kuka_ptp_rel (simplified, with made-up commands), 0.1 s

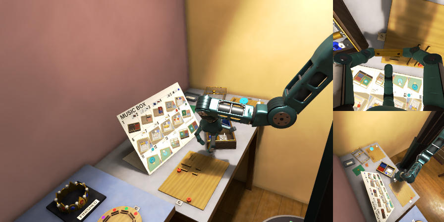R joints 33 21 78 -36 -109 -62, 404 -289 78, 16 -13 -98, 91 40 10, 45, tips 0 -38 152, 33 19 152, -14 8 146. Torso joints 799. Base. Camera 727 496 734, -17 -86 -48, -96 25 -10

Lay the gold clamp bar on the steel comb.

PTP_REL {A1 3.15, A2 -1.37, A3 2.06, A4 -0.27, A5 2.81, A6 -5.31}
GRIP(30.5)
